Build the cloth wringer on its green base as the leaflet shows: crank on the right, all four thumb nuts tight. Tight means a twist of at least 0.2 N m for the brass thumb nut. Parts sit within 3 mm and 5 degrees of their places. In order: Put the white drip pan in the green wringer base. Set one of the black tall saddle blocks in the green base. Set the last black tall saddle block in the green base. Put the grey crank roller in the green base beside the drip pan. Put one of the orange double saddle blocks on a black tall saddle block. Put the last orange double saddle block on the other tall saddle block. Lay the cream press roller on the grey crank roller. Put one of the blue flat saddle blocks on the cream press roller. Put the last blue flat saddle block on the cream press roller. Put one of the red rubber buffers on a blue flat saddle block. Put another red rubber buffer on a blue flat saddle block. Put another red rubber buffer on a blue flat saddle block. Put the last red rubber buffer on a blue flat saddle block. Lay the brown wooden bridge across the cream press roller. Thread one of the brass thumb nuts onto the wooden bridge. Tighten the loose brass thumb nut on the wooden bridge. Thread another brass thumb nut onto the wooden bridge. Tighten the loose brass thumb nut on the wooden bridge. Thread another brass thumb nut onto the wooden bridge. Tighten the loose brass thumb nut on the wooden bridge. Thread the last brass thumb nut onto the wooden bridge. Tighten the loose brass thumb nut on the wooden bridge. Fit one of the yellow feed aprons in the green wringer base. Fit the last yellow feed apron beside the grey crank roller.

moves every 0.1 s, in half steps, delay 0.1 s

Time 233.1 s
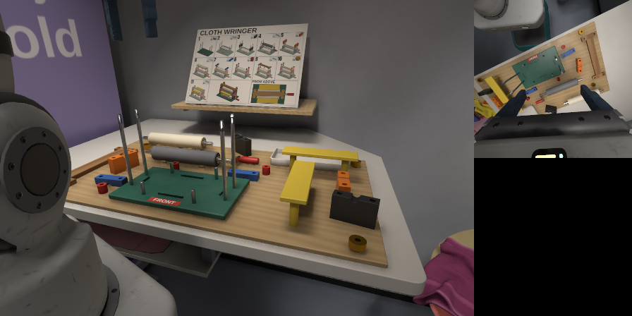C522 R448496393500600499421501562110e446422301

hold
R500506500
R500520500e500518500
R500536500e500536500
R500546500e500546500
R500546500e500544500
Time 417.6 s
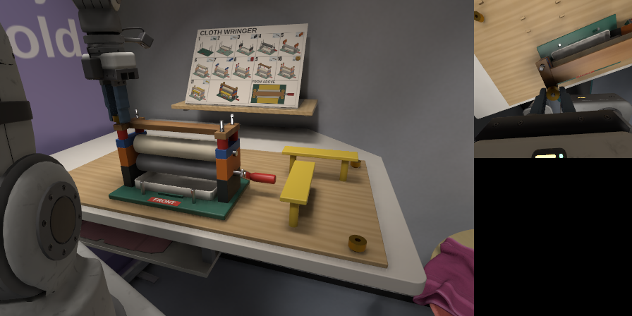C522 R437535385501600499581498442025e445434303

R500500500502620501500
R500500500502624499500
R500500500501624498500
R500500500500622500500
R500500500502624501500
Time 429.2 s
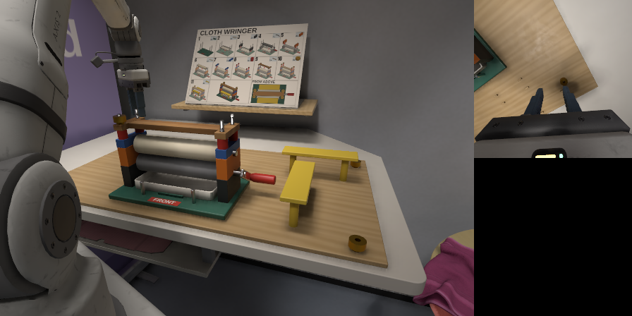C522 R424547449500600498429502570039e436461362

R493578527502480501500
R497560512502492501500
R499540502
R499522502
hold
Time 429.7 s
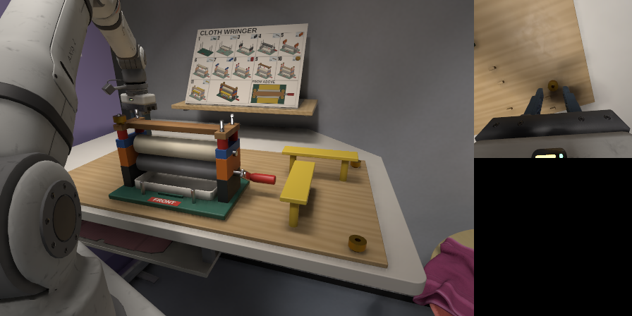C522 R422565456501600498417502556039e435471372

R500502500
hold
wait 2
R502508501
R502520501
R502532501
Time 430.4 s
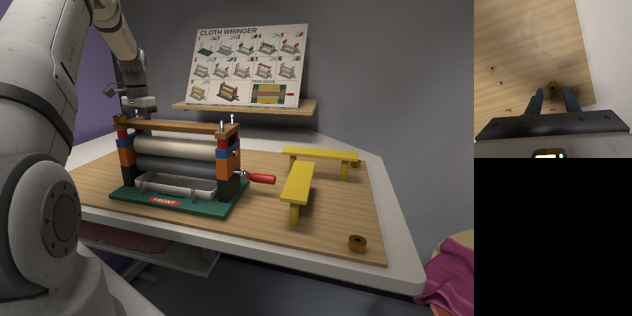C522 R423567456500600498417501556039e435472372

R502536501
R502530501
R500520500
R500508500
R500502500
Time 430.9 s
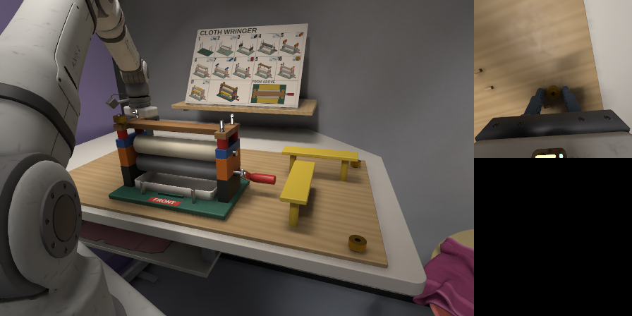C522 R423574457500600498417502556039e434475375

hold
R500500500500500500475
hold
hold
hold
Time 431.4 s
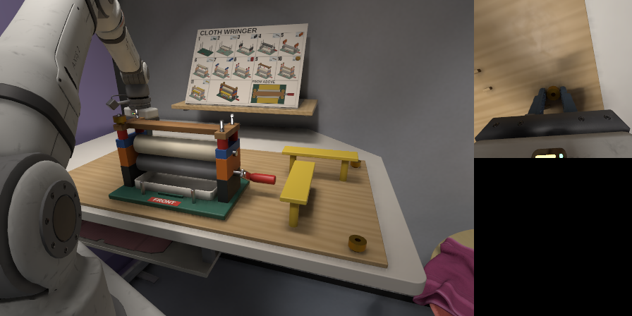C522 R423575457500600498417502556026e434475375

hold
hold
R500494500
R500484500
R500468500
R500450500
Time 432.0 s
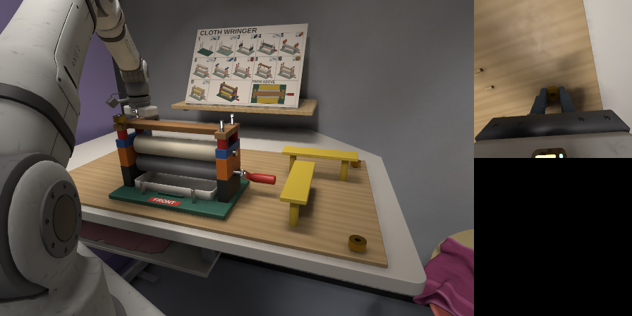C522 R423573457500600498417502556025e434475374

R501440498
R500442500
R500456500
R500472500
R500484500
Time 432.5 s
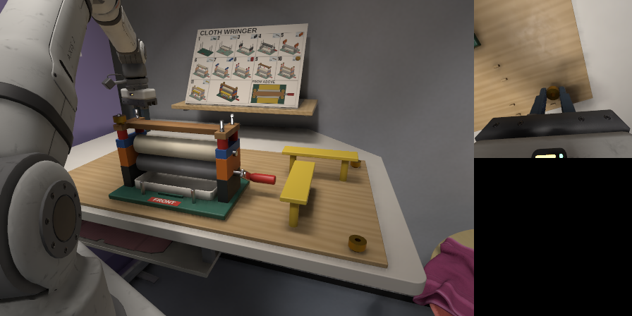C522 R423560457500600498417502556025e435470371

hold
R500498500
hold
hold
R504496493500492500500
R512494485500484500500
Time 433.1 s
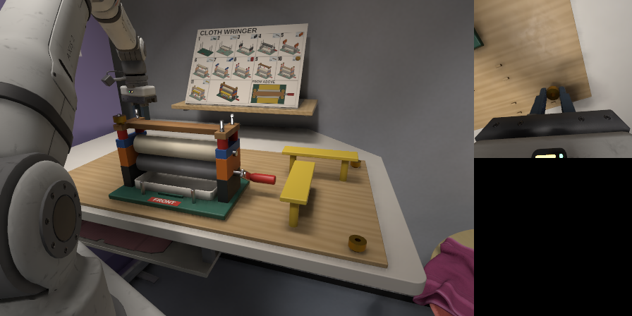C522 R423558457501600498417502556025e435470370

R526486472500472500500
R540480459500458500500
R555474442502440501500
R566468429500426500500
R575462420501416498500
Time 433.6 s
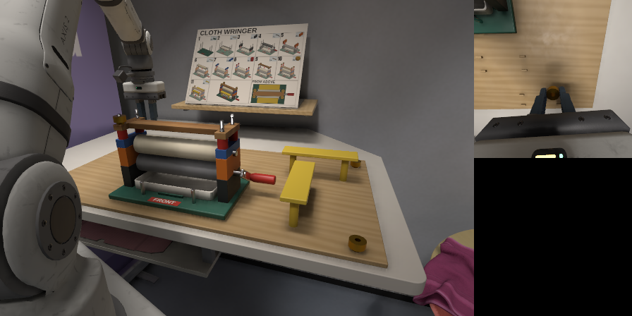C522 R433554446500600499402501520025e439461363

R580460416501410498500
R581460412501408498500
R584460410501406498500
R584460410499406498500
R583460412498406499500
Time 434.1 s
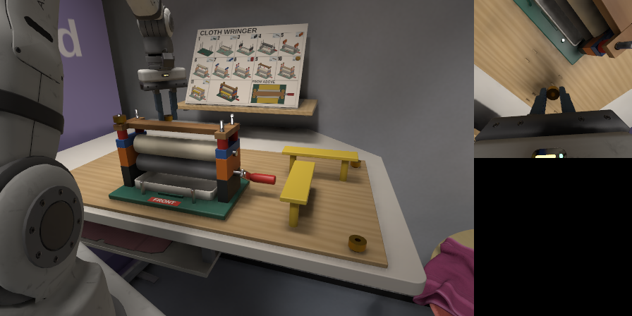C522 R454544424501600501419501442025e448446341

R581460412498406499500
R581460412501406498500
R581458412501408498500
R583460412499408498500
R578462417498412499500
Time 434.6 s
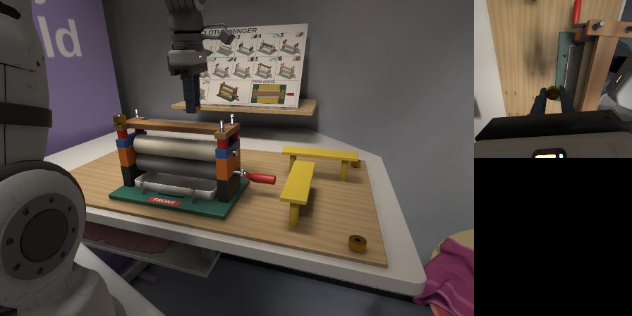C522 R475533401499600502490501401025e452437319

R572464424498420499500
R563470434499430498500
R554474444499440498500
R543480455498452499500
R534482466498462499500
